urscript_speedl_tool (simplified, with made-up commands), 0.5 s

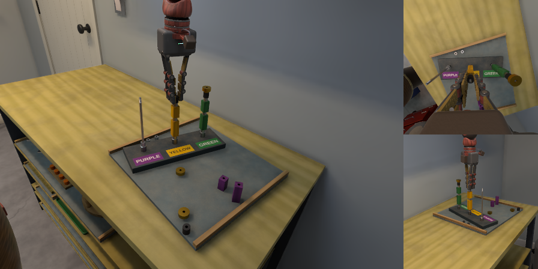R -54 293 656, 0 100 0, 87 0 48, 16. Base. Camera 496, 4 54 84, 100 -8 0

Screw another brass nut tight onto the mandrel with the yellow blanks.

speedl(in_tool([0.000, 0.000, 0.000, 0.00, 0.00, 0.00]), a=5)
rq_move(203)
set_base([0.000, 0.000, 0.000])
